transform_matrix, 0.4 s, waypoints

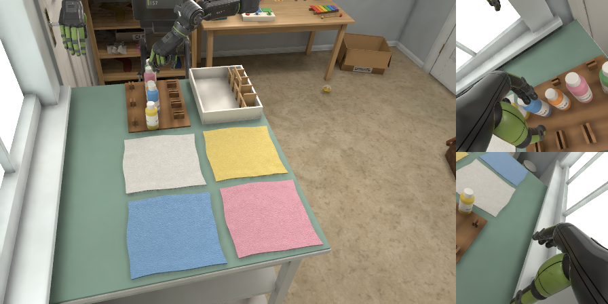R 500 -299 1062, 0 0 -100, 100 0 0, 96, tips 15 -12 123, 21 106 124, 4 106 125, -13 107 122, -28 104 102. L 529 -27 977, 0 1 -100, -25 97 1, 43, tips 15 -18 124, 23 -76 125, 6 -76 125, -10 -40 66, -21 -40 59. Base. Camera 1691 -54 1682, -69 18 -70, 18 98 7
right matrix: -0.001 1.000 -0.002 0.500 1.000 0.001 0.002 -0.299 0.002 -0.002 -1.000 1.062; gripper: 0.096; thumb: 0.015 -0.012 0.123; index: 0.021 0.106 0.124; middle: 0.004 0.106 0.125; ring: -0.013 0.107 0.122; little: -0.028 0.104 0.102
left matrix: -0.968 -0.252 0.001 0.529 -0.252 0.968 0.007 -0.027 -0.003 0.007 -1.000 0.977; gripper: 0.043; thumb: 0.015 -0.018 0.124; index: 0.023 -0.076 0.125; middle: 0.006 -0.076 0.125; ring: -0.010 -0.040 0.066; little: -0.021 -0.040 0.059
base: 0.000 0.000 0.000

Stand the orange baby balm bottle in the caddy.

left matrix: -0.996 -0.089 0.008 0.521 -0.089 0.996 0.007 -0.072 -0.008 0.006 -1.000 0.962; thumb: 0.015 -0.019 0.124; index: 0.023 -0.075 0.125
